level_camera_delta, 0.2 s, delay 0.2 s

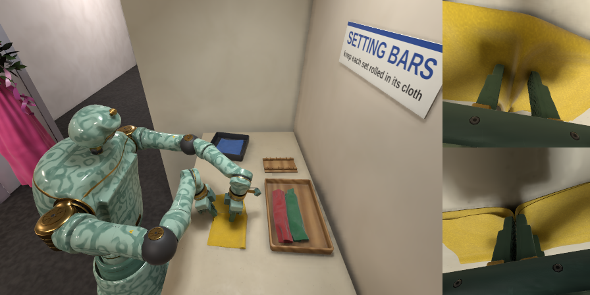R -71 753 602, 36 93 -1, 2 0 100, 4. L 1 767 598, -20 98 0, -1 0 -100, 32. Base. Camera 786, -3 57 82, 100 5 0

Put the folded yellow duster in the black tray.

R500500500500500500498 L500500500500500500492 B500500500
